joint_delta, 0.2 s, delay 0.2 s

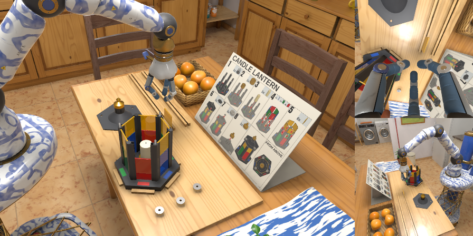R joints 44 34 21 87 -9 61 17, 517 -235 183, 4 6 -100, 78 -63 -1, 20, tips 0 -19 145, 15 8 144, -16 9 144. Torso joints 499. Base. Camera -147 -806 763, 63 48 -61, 62 -78 3

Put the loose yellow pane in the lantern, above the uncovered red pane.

R421603495430424481454506t500498501i504502502m497501503 B500500500
